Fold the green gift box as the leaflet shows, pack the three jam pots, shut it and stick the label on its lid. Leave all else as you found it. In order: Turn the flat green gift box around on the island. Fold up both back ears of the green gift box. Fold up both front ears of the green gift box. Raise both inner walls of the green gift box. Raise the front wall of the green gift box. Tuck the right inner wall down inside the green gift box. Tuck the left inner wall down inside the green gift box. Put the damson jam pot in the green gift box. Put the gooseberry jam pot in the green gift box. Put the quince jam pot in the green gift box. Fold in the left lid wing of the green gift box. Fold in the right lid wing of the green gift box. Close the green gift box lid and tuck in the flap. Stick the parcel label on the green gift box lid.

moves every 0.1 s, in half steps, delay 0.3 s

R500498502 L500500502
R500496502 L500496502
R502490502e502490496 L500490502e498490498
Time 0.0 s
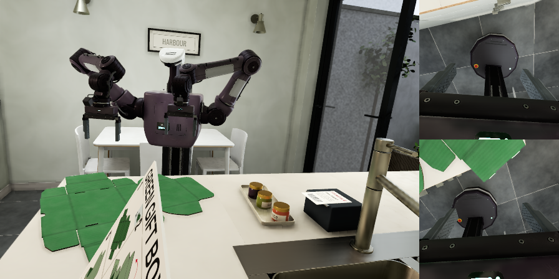C513 R399562499500600500400500506110e355487561 L471559531500600500400500505110e543476563

R502480502e502480496 L502480502e500480498
R502470502e502472496 L502472502e500470496
R500464504e502464496 L502464504e498464496
R500456502e502458498 L500456504e498458500
R500448502e506454500 L500448502e498456502
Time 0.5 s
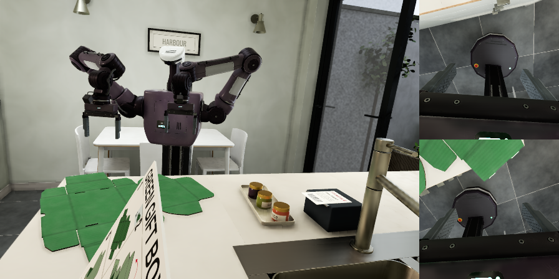C513 R399559499500600500400500506110e355485561 L471556531500600500400500505110e543474564

R502446502e506454500 L500446502e498456502
R502454504e504458498 L502454502e498458500
R500460504e502460496 L502460502e498460498
R500458502e502460496 L500460502e498460498
R500460502e502460496 L500460502e498460496
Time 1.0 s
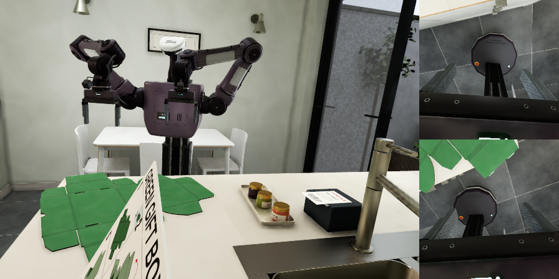C513 R399546499500600500400500506110e356473561 L471543531500600500400500505110e543463564

R502460502e502460496 L502460502e498460498
R502460502e502460496 L502460504e498460498
R502458502e502460496 L502458504e498460498
R500458504e502460496 L500460502e498460498
R500460502e502460496 L500462502e498460496
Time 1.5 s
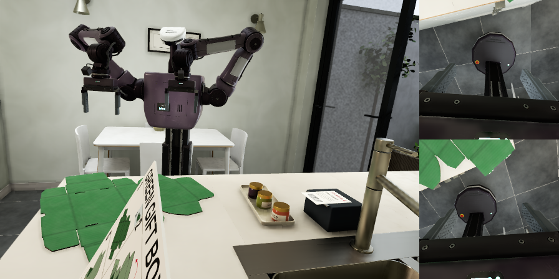C513 R399535499500600500400500506110e356462561 L471532531500600500400500505110e543452564

R500460502e502460496 L500460502e498458498
R500460502e502460496 L500460502e498458498
R502458504e502460498 L502458504e498460498
R502458504e504460498 L502458504e498460498
R502460502e502460496 L502462502e498460496
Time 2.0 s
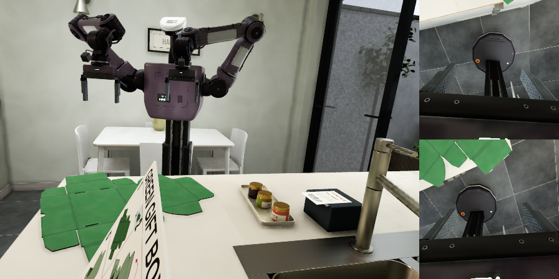C513 R398524499500600500400500506110e356451561 L471521531500600500400500505110e543440564

R500458502e502460496 L500460502e498458496
R500458502e502458496 L500458502e498458498
R502458502e502458496 L500458504e498458498
R502458504e502458496 L502458504e498458498
R502458504e502458496 L502458502e498458496
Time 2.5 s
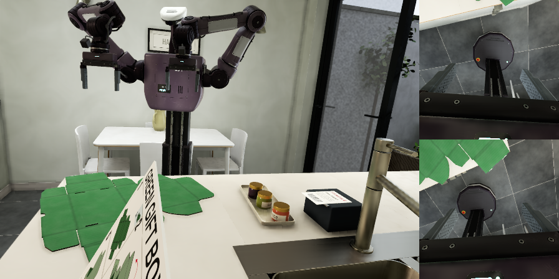C513 R398513499500600500400500506110e356440561 L471510531500600500400500505110e543429564

R500458504e502460496 L502460502e498458496
R500464502e500462494 L500464504e498460494
R500474502e500468494 L500472504e498464492
R502484502e502478494 L500484502e498478494
R502492502 L502492502
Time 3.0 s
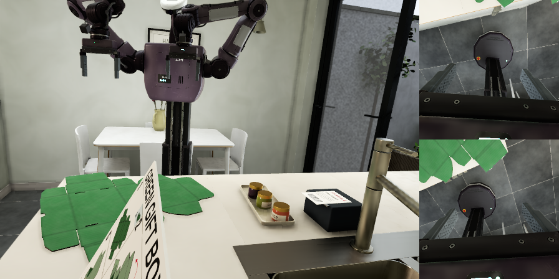C513 R398501499500600500400500506110e356428561 L471499531500600500400500505110e543418564

L502496502
hold
hold
R500496504
hold
B505497505
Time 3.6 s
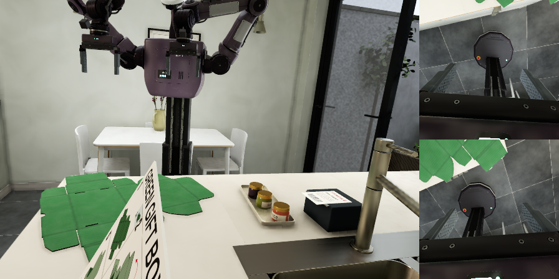C513 R399499499500600500400500506110e355424561 L471496531500600500400500505110e543413564

B514491513
B524483523
B533477532
B541474538
B545472541
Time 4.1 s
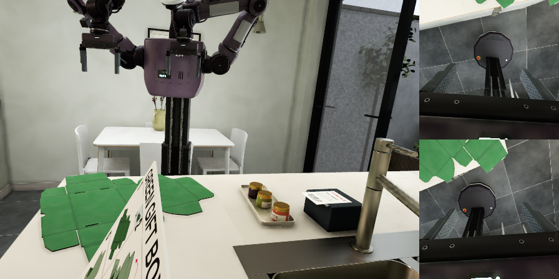C513 R399498498500600500400500505110e355424556 L471496531500600500400500504110e542413563

B545471542
B543472541
B538476537
B531480530
B522486521
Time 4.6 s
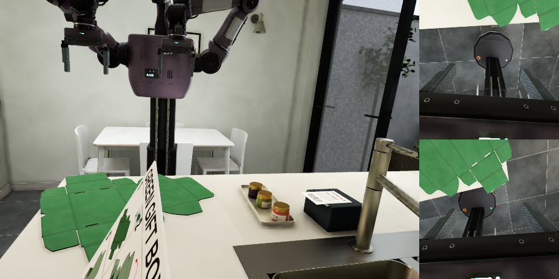C513 R400499466500600501401500490110e348424521 L466496509500600501401501489110e532413554

B512492511
hold
hold
hold
hold
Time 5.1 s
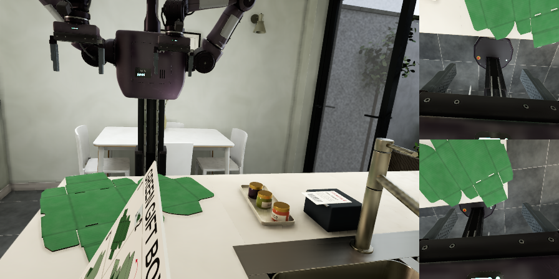C513 R404499447500600500402500480110e346424497 L466496496500600501402500480110e527413548

hold
hold
hold
hold
hold
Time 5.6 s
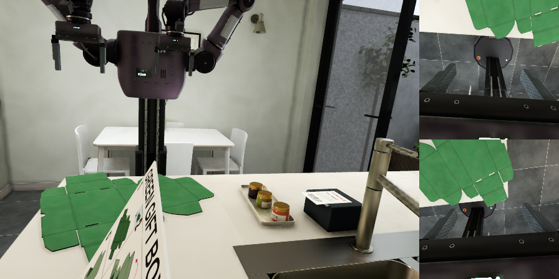C513 R404498448500600500402500480110e347424497 L466496498500600500402500480110e527413547

L500498508
hold
R500500498
R496502496500502498500
R492502494498504496500
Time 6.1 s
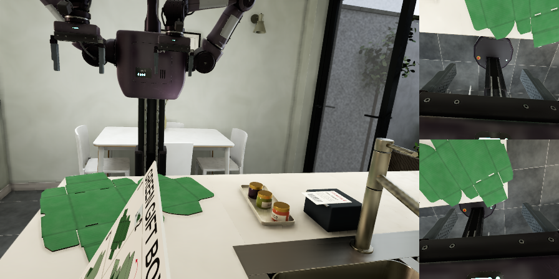C513 R404499448500600500402500480110e346424497 L466496497500600500402500480110e527413547

R486500495498506494500
R482500493498506492500
R479502491497506490500e477510509
R479504489497508490500e475510513
R477504485495510488500e471514514
